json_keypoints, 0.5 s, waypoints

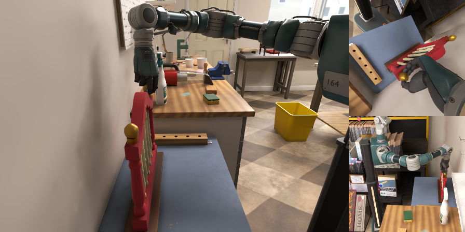R 568 -316 1093, 12 -47 -87, -10 87 -48, 22, tips 13 28 124, 24 66 125, 6 65 125, -10 41 58, -21 40 53. Base. Camera 653 389 1295, -23 -88 -41, -97 25 -1
{"arm": {"points": [552.8, -259.9, 1198.2, 569.6, -334.6, 1103.4, 565.5, -297.6, 1083.1], "thumb": [13.5, 28.1, 124.3], "index": [23.6, 65.9, 125.2], "middle": [6.0, 65.1, 125.1], "ring": [-9.7, 40.9, 58.0], "little": [-21.2, 39.8, 52.6]}, "base": [0.0, 0.0, 0.000]}

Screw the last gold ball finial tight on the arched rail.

{"arm": {"points": [612.1, -280.0, 1197.8, 559.1, -325.0, 1099.0, 579.7, -311.9, 1085.9], "thumb": [20.5, 61.1, 110.3], "index": [21.5, 49.5, 119.7], "middle": [5.9, 49.1, 118.1], "ring": [-10.6, 42.3, 56.3], "little": [-20.8, 39.7, 52.5]}, "base": [-0.1, -0.1, 0.000]}
